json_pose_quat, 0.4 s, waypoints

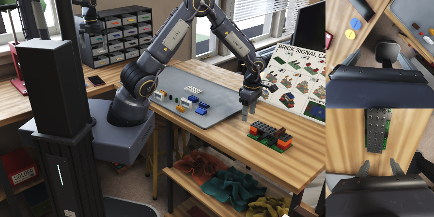R 242 -601 88, 0 0 -100, -92 38 0, 60. L 433 186 269, 0 0 -100, 0 -100 0, 110. Base. Camera -863 -586 700, 84 27 -48, 29 -96 -3
{"right": {"position": [0.242, -0.601, 0.088], "rotation": [0.001, 0.556, -0.831, 0.002], "gripper": 0.060}, "left": {"position": [0.433, 0.186, 0.269], "rotation": [0.001, -1.000, 0.000, 0.001], "gripper": 0.110}, "base": [0.000, 0.000, 0.000]}

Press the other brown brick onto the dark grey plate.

{"right": {"position": [0.309, -0.462, 0.092], "rotation": [0.000, 0.703, -0.711, 0.000]}, "left": {"rotation": [0.000, -1.000, 0.000, 0.001]}}
